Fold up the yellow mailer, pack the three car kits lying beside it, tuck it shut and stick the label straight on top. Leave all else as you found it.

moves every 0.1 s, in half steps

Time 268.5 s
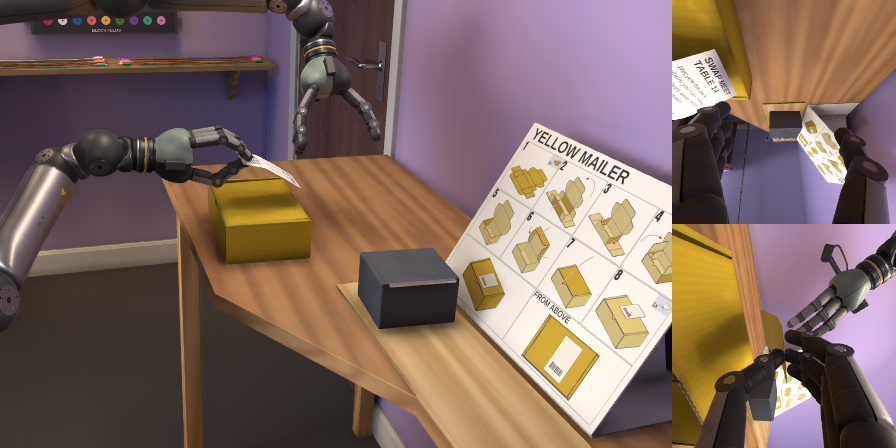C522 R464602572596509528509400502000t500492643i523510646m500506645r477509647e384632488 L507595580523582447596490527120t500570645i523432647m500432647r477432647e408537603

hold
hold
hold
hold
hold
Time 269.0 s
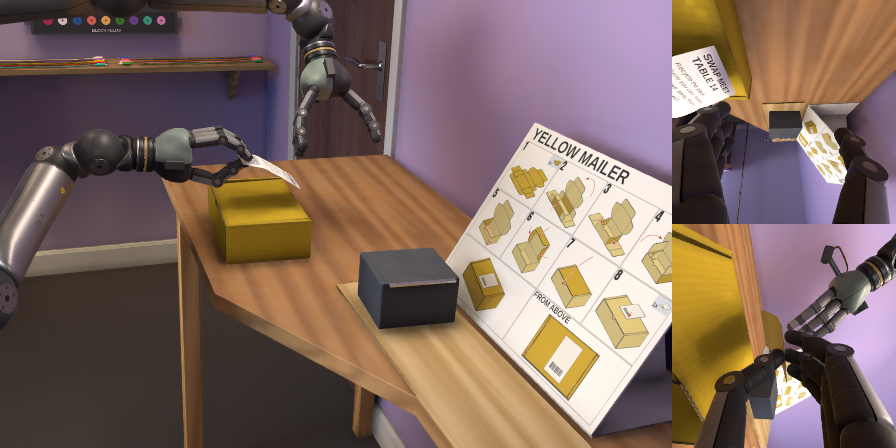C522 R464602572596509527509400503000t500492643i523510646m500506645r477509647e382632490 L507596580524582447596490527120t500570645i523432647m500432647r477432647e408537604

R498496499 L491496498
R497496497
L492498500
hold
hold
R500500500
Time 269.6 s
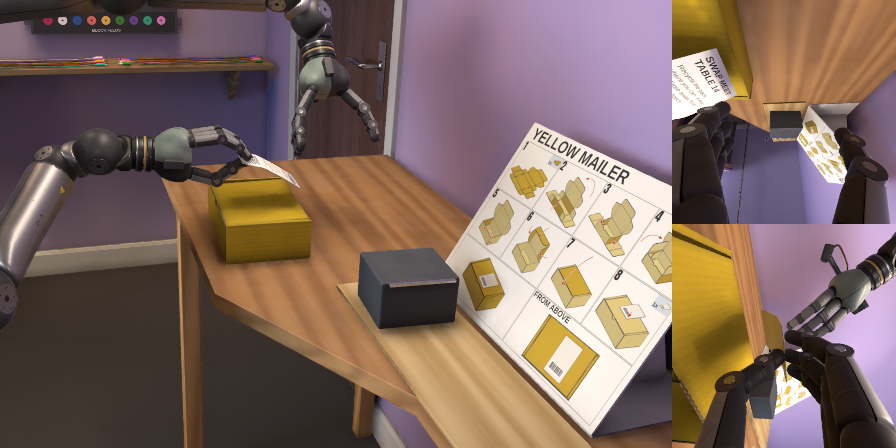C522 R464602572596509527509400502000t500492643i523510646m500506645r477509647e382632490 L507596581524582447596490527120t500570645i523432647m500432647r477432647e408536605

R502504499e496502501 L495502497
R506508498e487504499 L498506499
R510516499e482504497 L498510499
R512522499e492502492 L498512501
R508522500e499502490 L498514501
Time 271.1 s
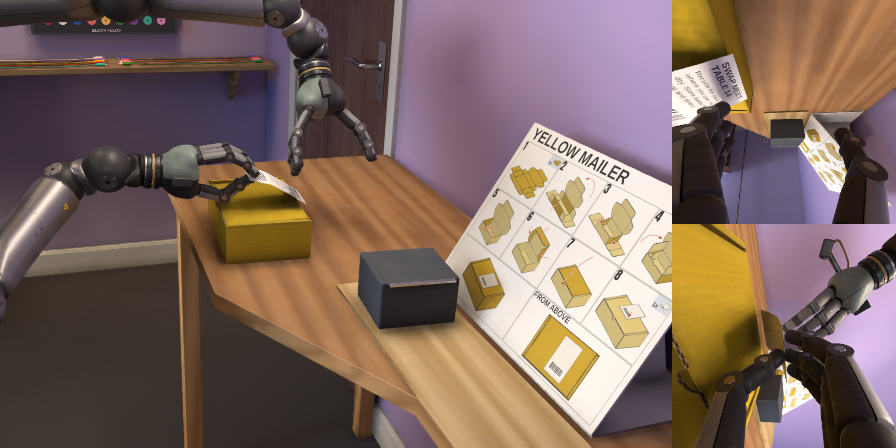C522 R467609572596509527509400503000t500492643i523510646m500506645r477509647e379633487 L505605580524582447596490528120t500570645i523432647m500432647r477432647e407540608

L491504498
L487508497
L482510495
L476516494
L473522493
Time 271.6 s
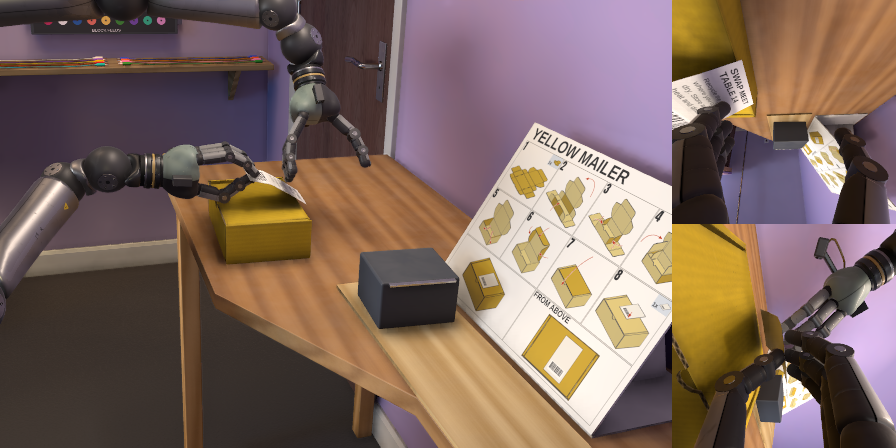C522 R467609572596509527509400502000t500492643i523510646m500506645r477509647e379633487 L502608579524582447596490528120t500570645i523432647m500432647r477432647e406540615

L478522496
L484518496
L491514496
L493516498
L495516497
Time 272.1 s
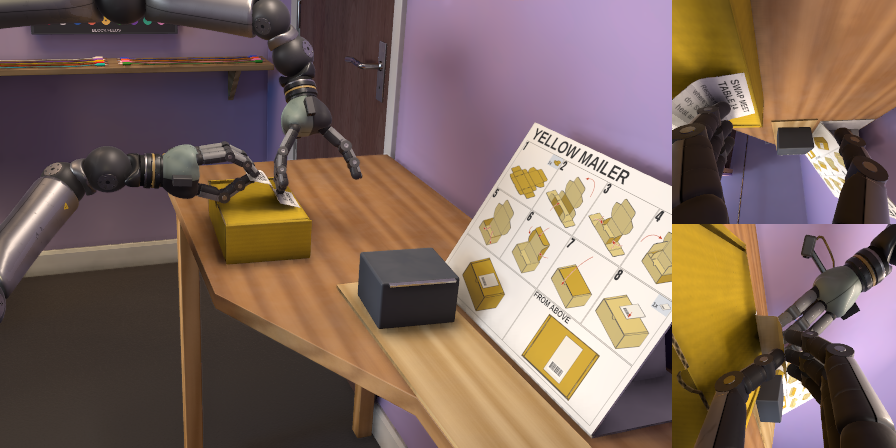C522 R467609572596509527509400503000t500492643i523510646m500506645r477509647e379633487 L499613578524582447596490528120t500570645i523432647m500432647r477432647e404542620

L496516499
L498514501
L502514499
Rm500496497 L502516499
Rt500505499m500494497 L500516500
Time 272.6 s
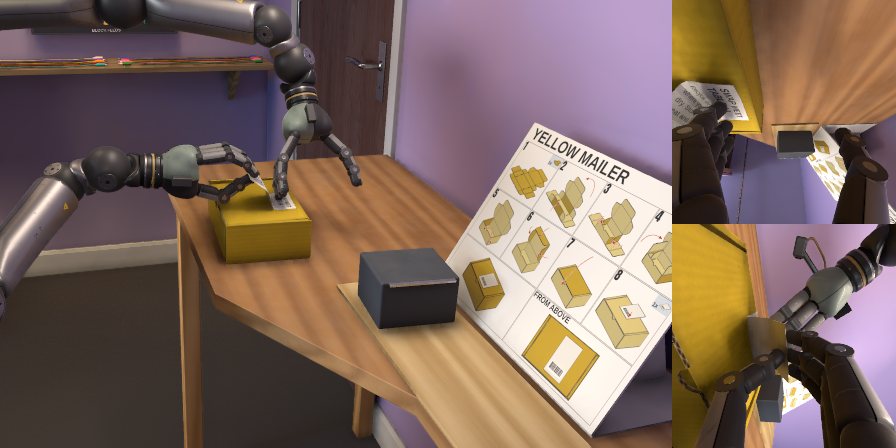C522 R467609572596509527509400503000t500492644i523510646m500507646r477509647e379633487 L499616578523582447596491528120t500570645i523429646m500432647r477432647e405544618

Rt500507499m500493497 L500516500i500504501
Rt500508498 Li500505501
Rt500508498
Rm500492497 Li500506502
Rt500501499m500497498
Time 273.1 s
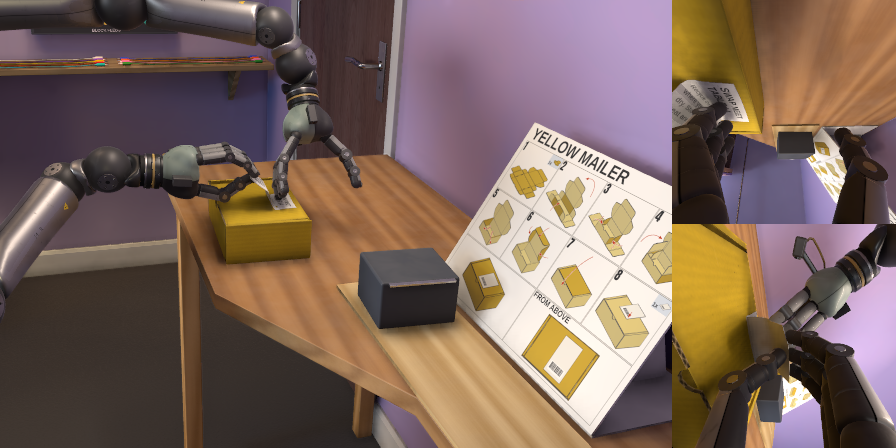C522 R467609572596509527509400503000t500494645i523510646m500509647r477509647e379633487 L499616578522582447596493528120t500570645i523429645m500432647r477432647e406544616

Rt500500499m500498499 Li500507503
Rt500499500m500500499
Ri500501500r500501500 Li500508503
Rt500499500i500502500m500501500r500502500 Li500508503
Rt500499500m500501500 Li500509503
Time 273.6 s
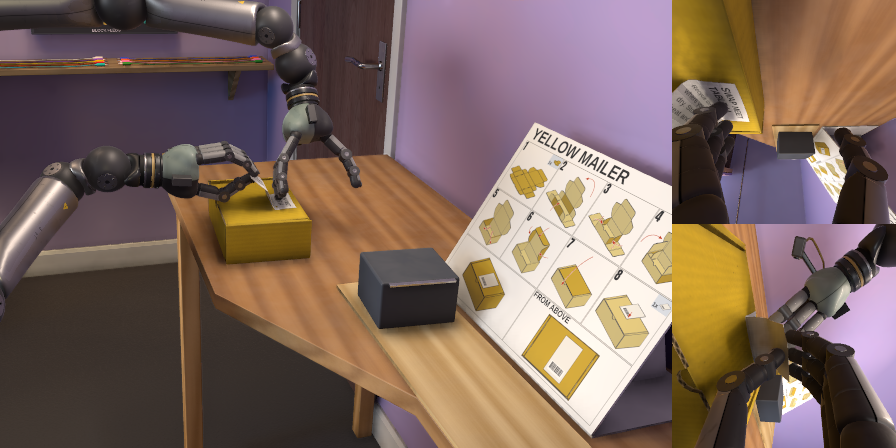C522 R467609572596509527509400502000t500492645i523510646m500510647r477510647e379633487 L499616578522582447596493528120t500570645i523430646m500432647r477432647e406544616

Rt500496500i500504500m500503500r500504500
Rt500490500i500507500m500506500r500506500
Rt500485500i500510500m500509500r500509500 Li500509504
Rt500483500i500509500m500509500r500508500 Li500510504
Rt500485499i500505500m500506500
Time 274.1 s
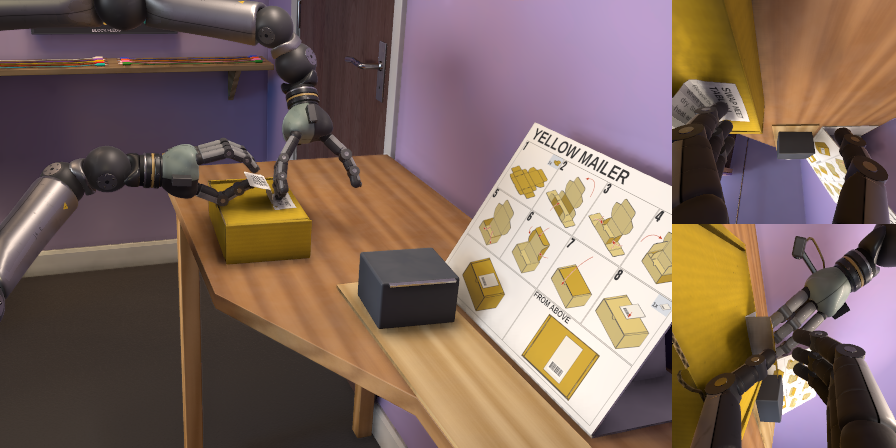C522 R467609572596509527509400502021t500480645i523520646m500518647r477519647e379633487 L499616578522582447596493528120t500570645i523430647m500432647r477432647e406544616

Ri500501500
Rm500501500 Li500511503
R498504499t500495500
R496504499t500497501
R496502499
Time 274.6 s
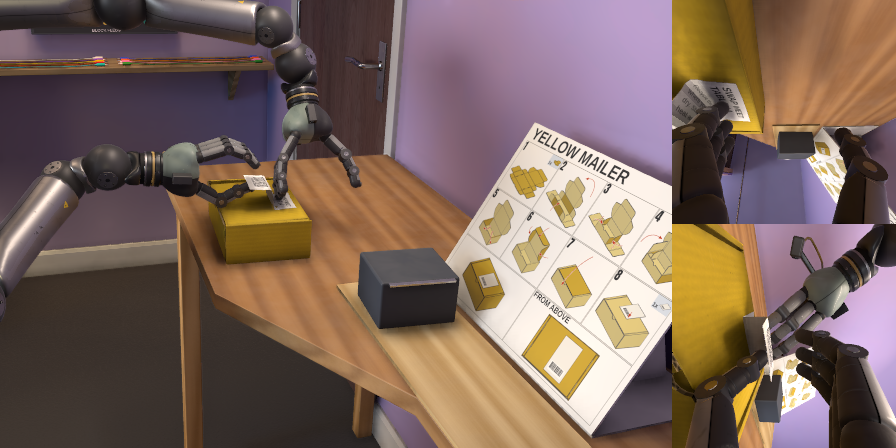C522 R467608572596509527509400502031t500473644i523521646m500521647r477521647e379633488 L499616578522582447596493528120t500570645i523431647m500432647r477432647e406544616

Rt500499501 Li500511502
R495500497t500500501 Li500512502
R493500498t500501500
R489500497t500502500
R484500496t500502500 Li500512503
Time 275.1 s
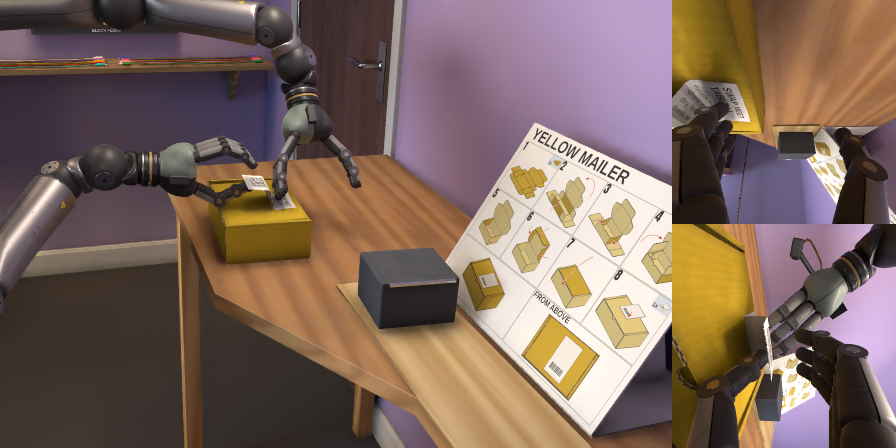C522 R466608571596509527509400502030t500474645i523521646m500521647r477521647e378633487 L499616578522582447596493528120t500570645i523431646m500432647r477432647e406544616

R484500494t500503500
R484498496
R488498495t500503500 Li500513504
R491500496
hold
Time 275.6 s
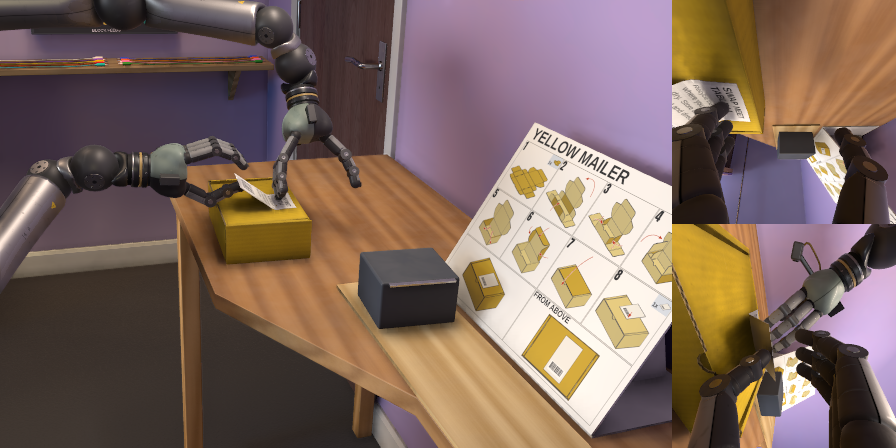C522 R462608570596509527509400502028t500475645i523521646m500521647r477521647e376634487 L499616578522582447596493528120t500570645i523431646m500432647r477432647e406544616

Rt500504500
hold
Rt500504499 Li500514504
hold
hold
